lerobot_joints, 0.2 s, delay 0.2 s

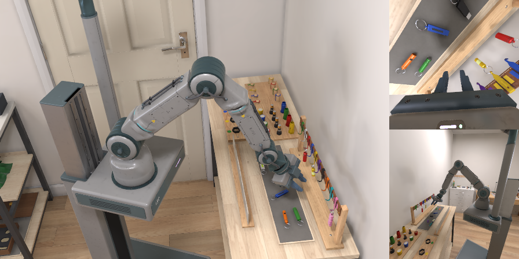R joints -6 43 9 114 -12 -12 42, 626 165 107, 53 26 -81, 20 89 42, 28. Torso joints 591. Base. Camera 685 -926 1218, -30 73 -62, 94 32 -7
{"j1.pos": -6.1, "j2.pos": 43.3, "j3.pos": 9.2, "j4.pos": 113.8, "j5.pos": -12.1, "j6.pos": -12.2, "j7.pos": 42.4, "grip.pos": 25, "t1.pos": 591.0, "forward.pos": 0.0, "left.pos": 0.0, "turn_left.pos": 0.0}

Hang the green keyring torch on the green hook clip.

{"j1.pos": -1.5, "j2.pos": 47.6, "j3.pos": 10.8, "j4.pos": 98.9, "j5.pos": -2.2, "j6.pos": 20.5, "j7.pos": 54.7, "grip.pos": 25, "t1.pos": 591.0, "forward.pos": 0.0, "left.pos": 0.0, "turn_left.pos": 0.0}
